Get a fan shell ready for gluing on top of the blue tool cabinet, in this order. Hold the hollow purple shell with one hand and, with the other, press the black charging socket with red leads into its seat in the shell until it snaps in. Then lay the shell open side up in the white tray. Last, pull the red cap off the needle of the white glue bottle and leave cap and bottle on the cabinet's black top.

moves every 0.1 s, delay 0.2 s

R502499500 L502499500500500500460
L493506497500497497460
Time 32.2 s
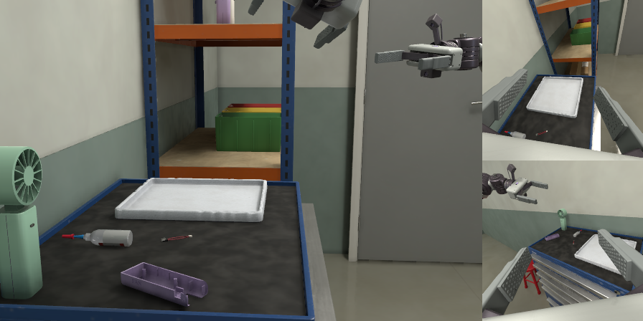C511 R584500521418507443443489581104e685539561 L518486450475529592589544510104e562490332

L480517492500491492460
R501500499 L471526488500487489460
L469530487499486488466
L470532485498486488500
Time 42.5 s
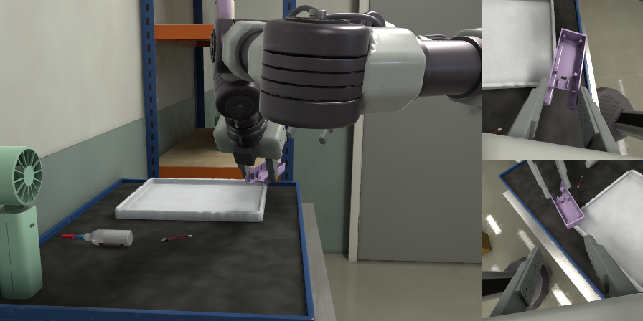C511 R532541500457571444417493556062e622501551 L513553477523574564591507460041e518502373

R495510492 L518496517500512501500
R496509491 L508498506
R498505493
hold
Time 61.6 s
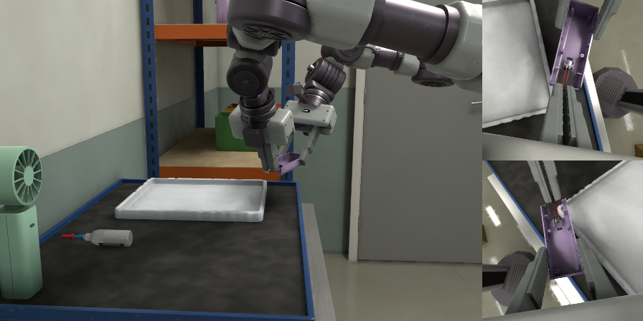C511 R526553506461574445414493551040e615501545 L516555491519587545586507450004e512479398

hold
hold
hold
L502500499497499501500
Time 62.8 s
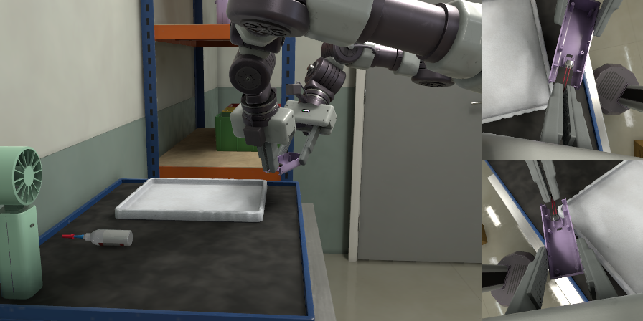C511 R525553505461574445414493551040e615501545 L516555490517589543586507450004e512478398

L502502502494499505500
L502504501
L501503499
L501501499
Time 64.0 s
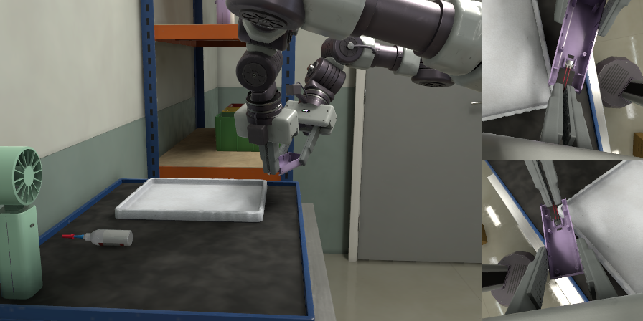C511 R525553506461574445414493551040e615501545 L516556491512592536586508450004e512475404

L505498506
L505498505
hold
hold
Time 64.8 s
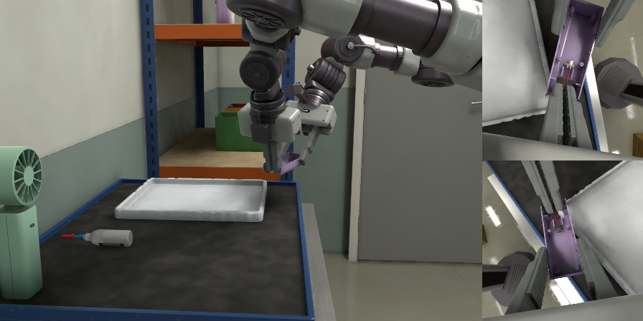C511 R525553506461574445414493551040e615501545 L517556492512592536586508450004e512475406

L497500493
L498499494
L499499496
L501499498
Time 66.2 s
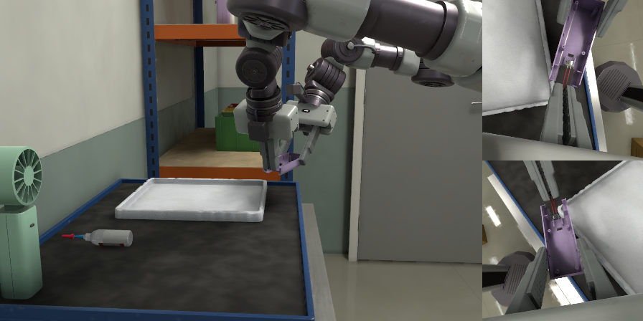C511 R525553505461574445414493551040e615501545 L516553489512591539588508454004e512476400

L502499500
hold
hold
hold
L502499499
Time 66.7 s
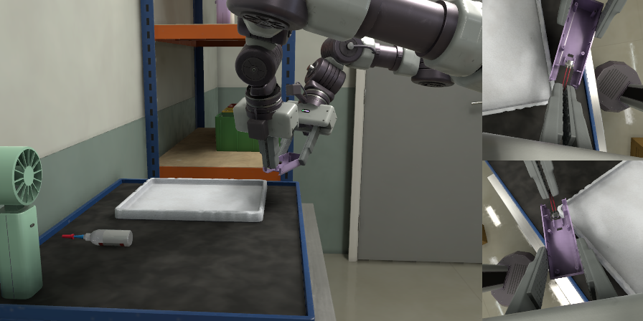C511 R525553506461574445414493551040e615501545 L516553489512591539588508454004e513476400

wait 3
L502502501498502500500e500495510
L502504503497504501500
L502505503
L502506502
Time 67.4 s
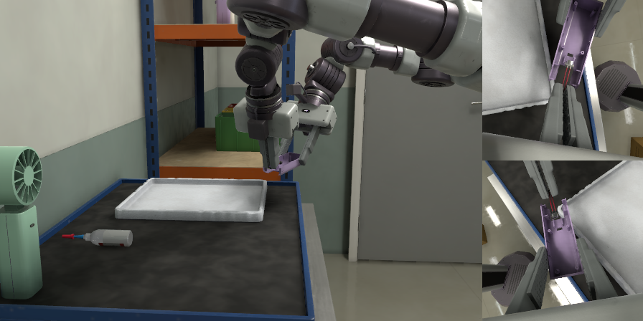C511 R525553505461574445414493551040e615501545 L516553489513591538588508453004e513475401

hold
L501501499
hold
hold
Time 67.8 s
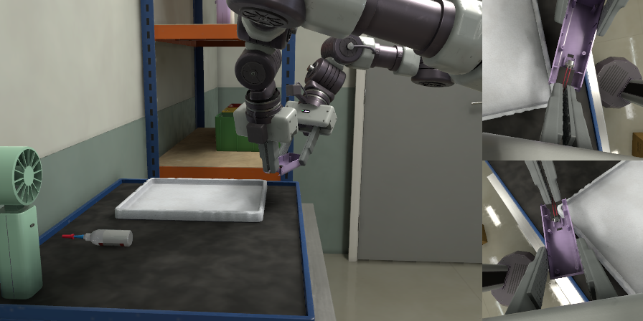C511 R525553506461574445414493551040e615501545 L516556490513592536587507450004e512475404

hold
L503499502
L504499504
L505499505
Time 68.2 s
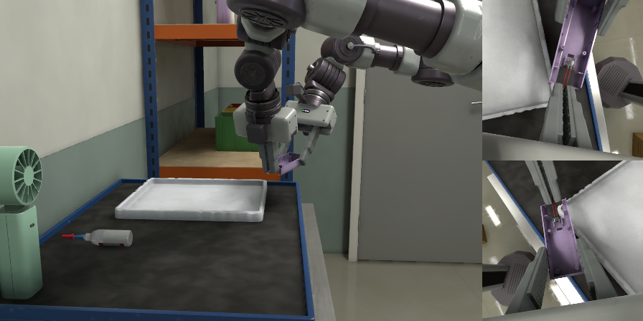C511 R525553506461574445414493551040e615501545 L516556490513592537587507451004e512475404

L505499505
L505499504
L504499504
L504499504
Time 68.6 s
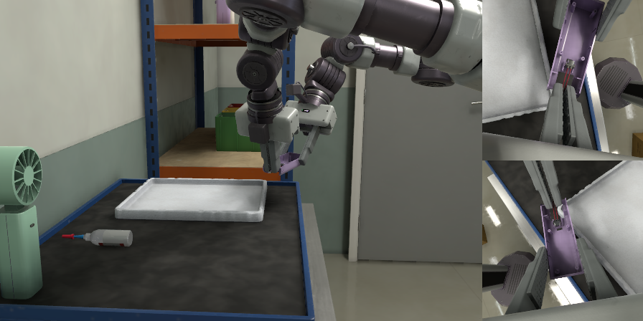C511 R525553506461574445414493551040e615501545 L517556492513592536587507450004e512474405

L504499504
L504499503
L502499501
L500499497
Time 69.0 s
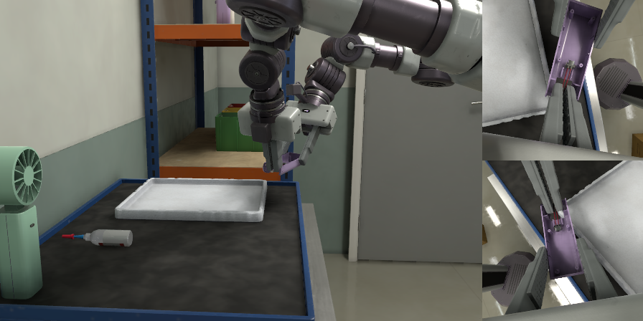C511 R525553506461574445414493551040e615501545 L518556494513592536587507451004e512474408

L498499494
L497499492
L497499492
L496500491
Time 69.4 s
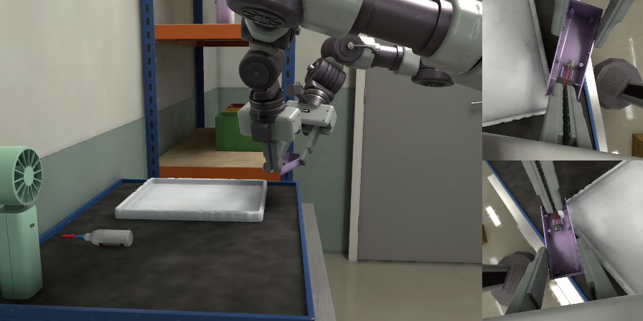C511 R525553506461574445414493551040e615501545 L518556493513592537587508450004e512474407

L496500490
L496500491
hold
hold
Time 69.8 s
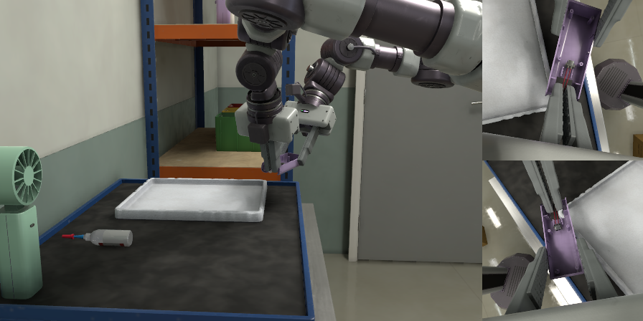C511 R524553504460572444414492551041e614502545 L517555491514591538586508450004e512475403

hold
L497501494498499501510
L497501494498499501506
hold
L500499497
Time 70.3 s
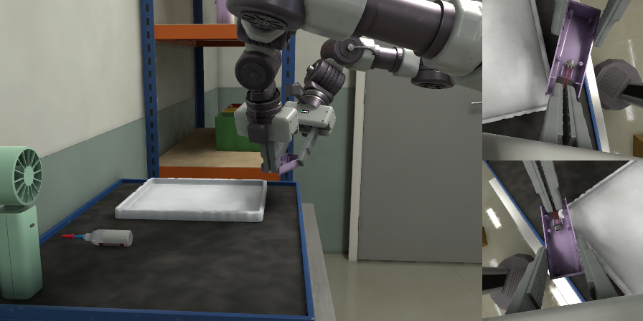C511 R524553504460572444414492551041e614502545 L517555491514591538586508450004e512476403

hold
hold
hold
hold
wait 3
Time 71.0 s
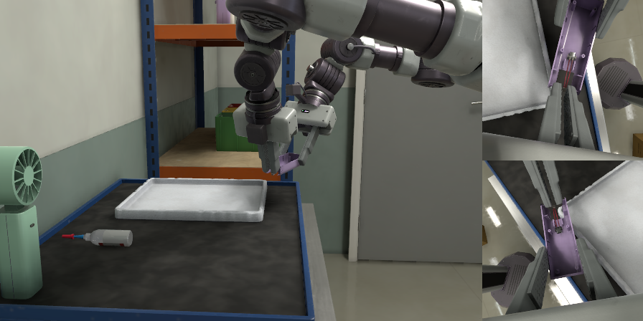C511 R525553505461573444414493551040e615501545 L516556490513592537586508450007e512476403

hold
hold
hold
hold
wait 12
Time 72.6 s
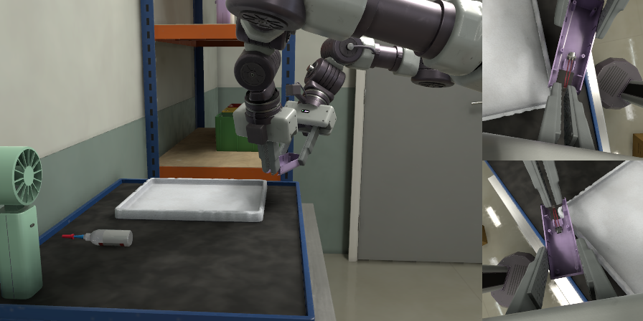C511 R525553505461573444414493551040e615501545 L516556490513592537586508450007e512475403

hold
hold
hold
hold
hold
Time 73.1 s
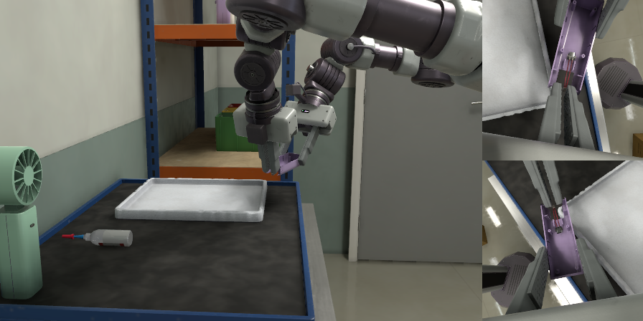C511 R525553505461573444414493551040e615501545 L516556490513592537586508450007e512475403

hold
hold
hold
hold
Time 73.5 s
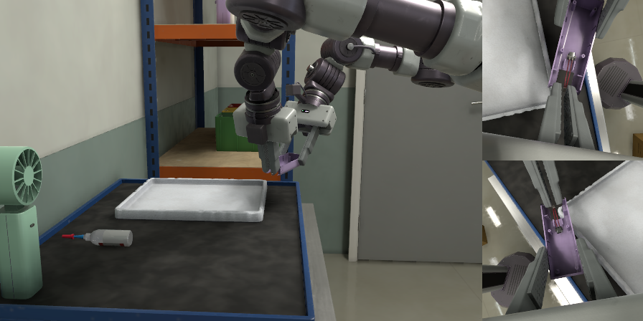C511 R525553505461573444414493551040e615501545 L516556490513592537586508450007e512475403

hold
hold
hold
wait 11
L500500497
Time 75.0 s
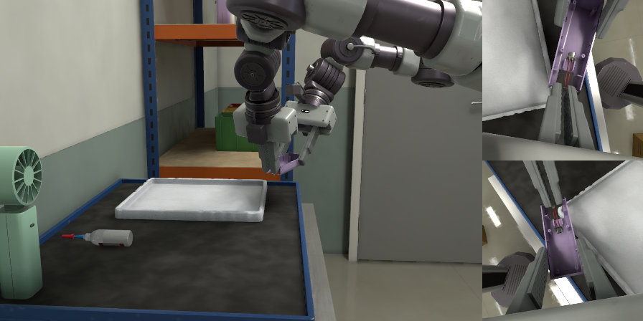C511 R525553505461573444414493551040e615501545 L516556490513592537586508450007e512475403

L499500496
L499500495
hold
L499500496
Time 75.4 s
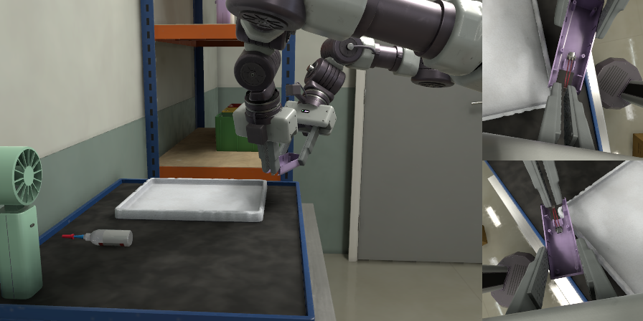C511 R525553505461573444414493551040e615501545 L516556490513592537586508450007e512476403

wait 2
L501500498
L502500500
L503499502500500500500
L503499503
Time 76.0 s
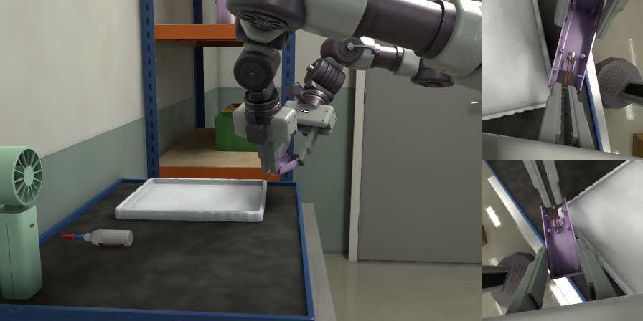C511 R525553505461573444414493551040e614501545 L516556490513592537586508450007e512476403

hold
L502499500500500500500
L502499500500500500504
L502499500500500500504
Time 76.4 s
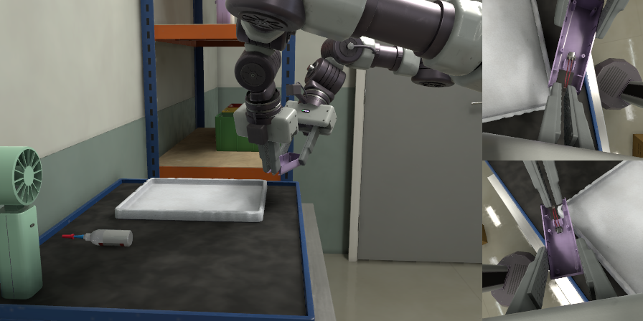C511 R525553506461574445414493551040e615501545 L516556491514592538586507450007e512476404

L501499499500500500504
L499499496500500500504
L498498492500500500505
L496499490
L496502490500500500500
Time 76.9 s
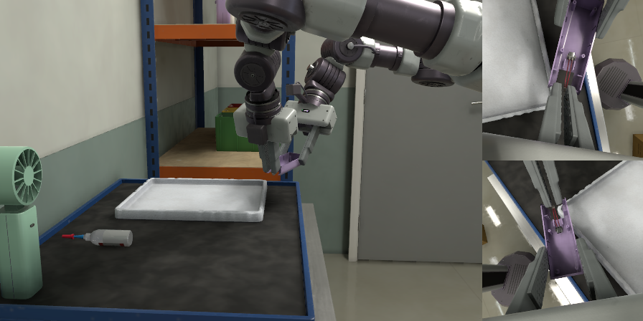C511 R525553505461574445414493551040e615501545 L516556490514591538586507450007e512476402

L497506492501500499500
L499509494502500498500
L499511495502500498500
L499512495502501498500
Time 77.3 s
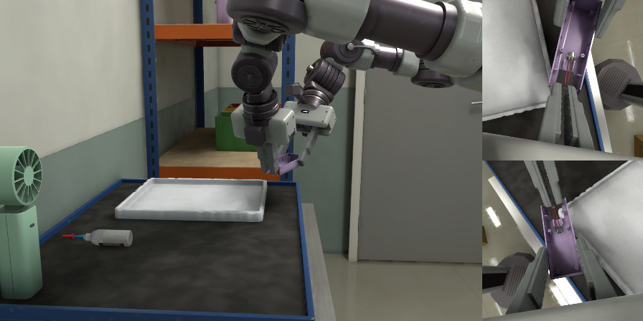C511 R525553504461573444414493551040e614502544 L516556489515590540586508449007e512477400

L499509494
hold
hold
hold
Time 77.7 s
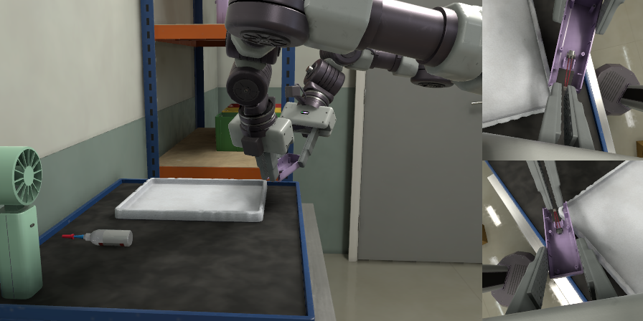C511 R525554504461574445414493550040e614501544 L516559489519588544585507448007e512481398

L500502497
L501500500499500500500
L502498502
L503497503500501500500
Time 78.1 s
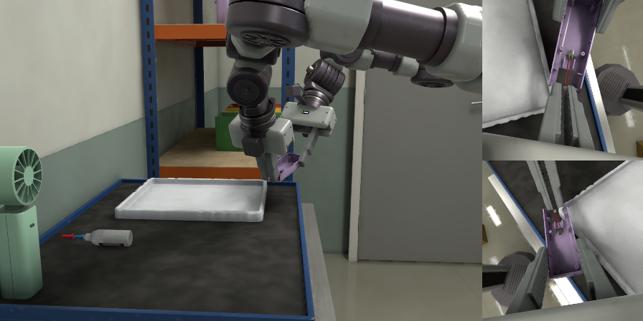C511 R525553505461574445414493551040e614501544 L516559490520588544585507448007e511481398

L503497502
hold
hold
hold
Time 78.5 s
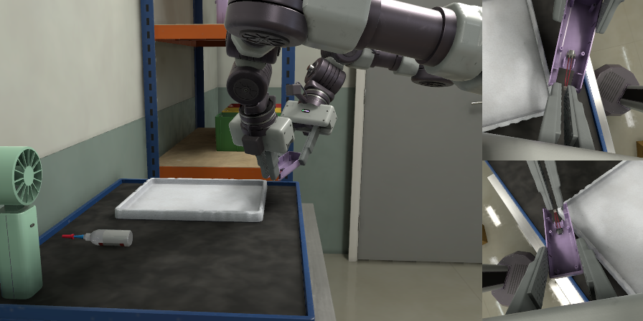C511 R525553506461574445414493551040e615501545 L516558491520588544585507448007e511481399

L502499500500500500497
hold
hold
L502499500500500501505
hold
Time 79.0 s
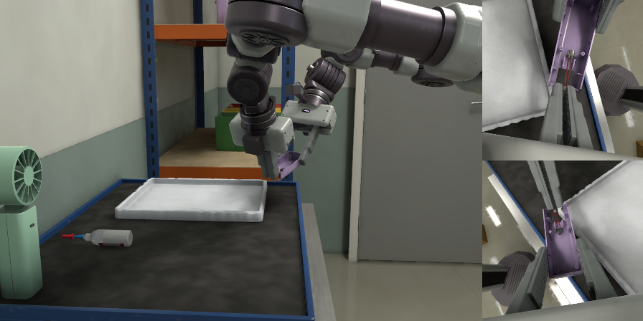C511 R525553506461574445414493551040e615501545 L516558491520588544585507448000e511481399

L501499499500500500500
hold
hold
L502499500
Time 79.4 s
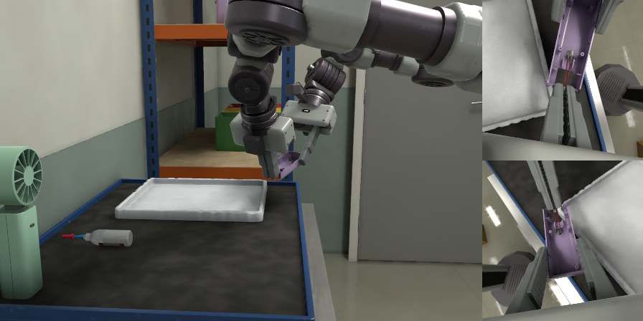C511 R525553506461574445414493551040e615501545 L517558491519588544585507448003e511481399

Le500496504
hold
hold
hold
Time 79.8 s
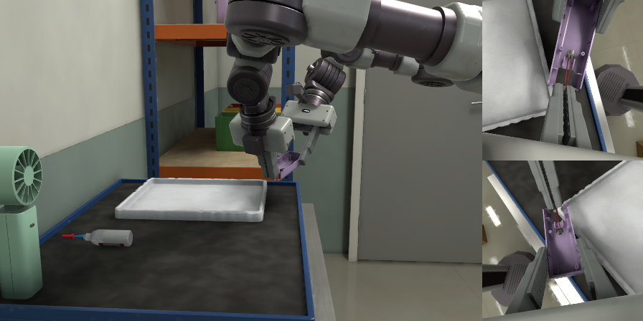C511 R525553506461574445414493551040e615501545 L516558491520588544585507448003e512479399

hold
L498499494
L496500490
L496502490502500499500
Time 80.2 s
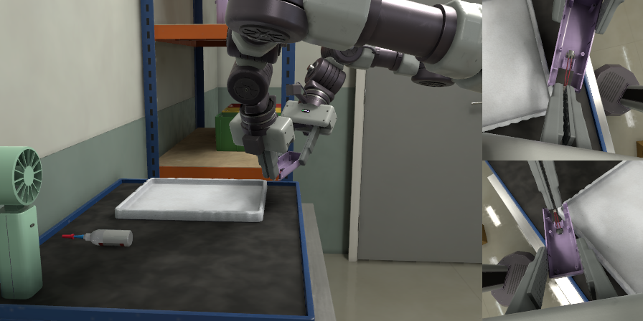C511 R525553506461574445414493551040e615501545 L516558490520588544585507448003e512480399

L499506495503500498500
L503509499505500497500
L505511503506500496509
L505507503
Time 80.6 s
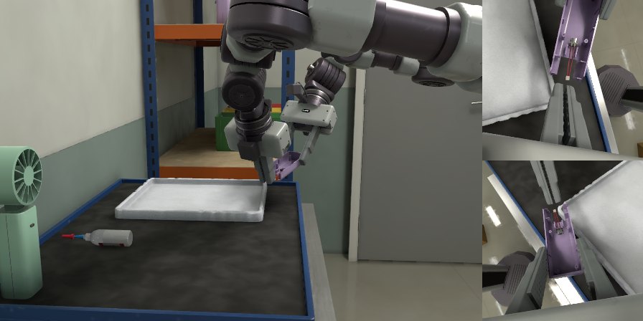C511 R525553505461574445414493551040e615501545 L515560488521586546585507448003e512482395

L503502501
hold
hold
hold
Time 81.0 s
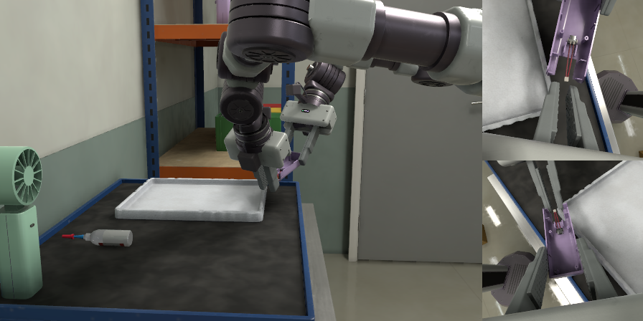C511 R525553506461574445414493551040e615501545 L516563489524583550585507448012e512486393

hold
L503499502501498499500
L504499504501497499500
L505500505501497499500
L505499504501497499500
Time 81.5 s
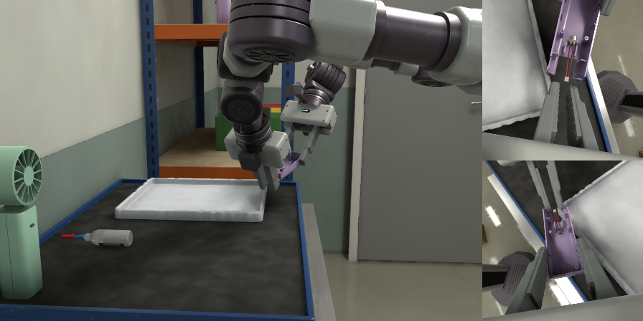C511 R525553506461574445414493551040e615501545 L516563489524583551586507449012e512486393

L504499503
hold
hold
L502499499500500500488
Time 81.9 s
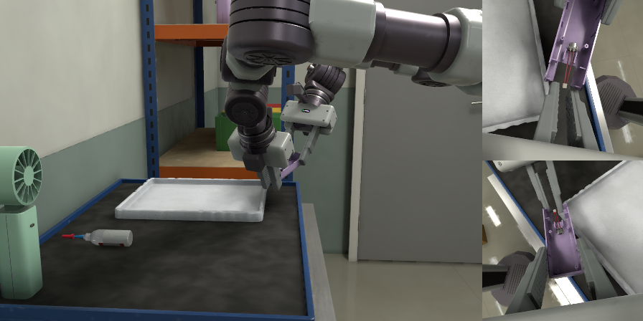C511 R525553506461574445414493551040e615501545 L517563491523582553588506453012e511486393

hold
hold
L501499500
hold
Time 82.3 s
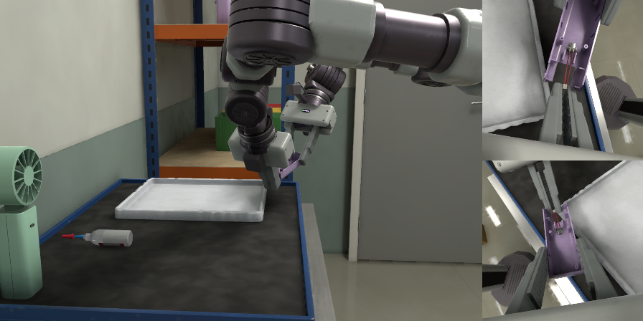C511 R525553506461574445414493551040e615501545 L517563490523582553588506453004e511486393

hold
hold
hold
L503498501505500498500
L503496501510500496500
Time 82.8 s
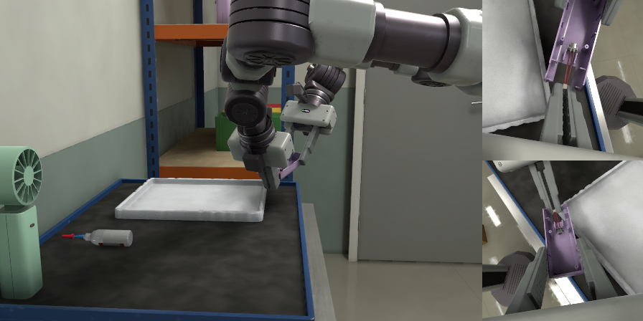C511 R525553506461574445414493551040e615501545 L517563491523582553588506453004e511486393

L500496497507500497500
L498495494500500500500
L496496493493502504500
L496496494490504506500
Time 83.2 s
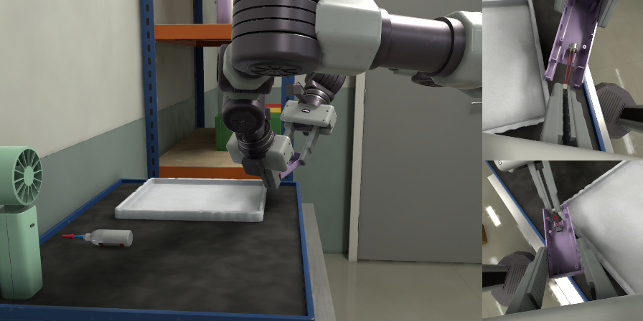C511 R525553505461574445414493551040e615501545 L517562491526576560588507453004e512490388

L496496495489505508500
L496496494489506508500
L497497496492504505500
hold
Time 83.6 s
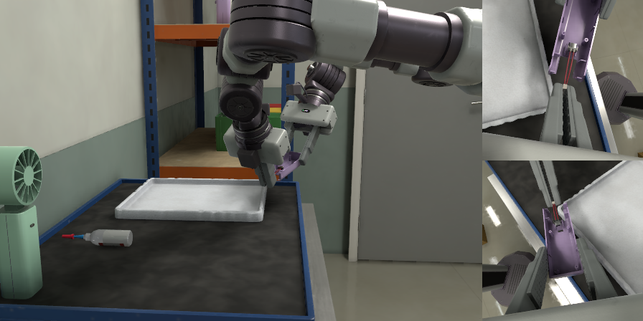C511 R525553506461574445414493551040e615501545 L515561488523584549585507449004e512485393

hold
L502499499
hold
L502499500
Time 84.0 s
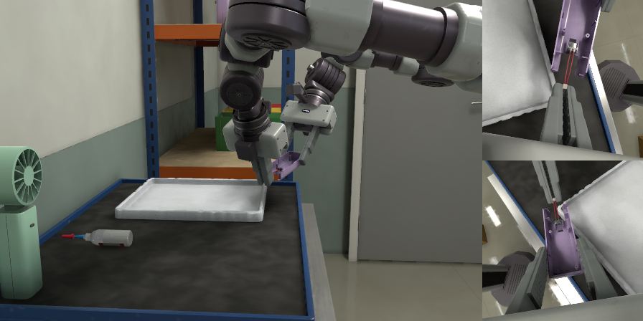C511 R525553506461574445414493551040e615501545 L514561487521588543583507445004e511482397

L502500501502499500500
L502501501
L502502500
L502502500
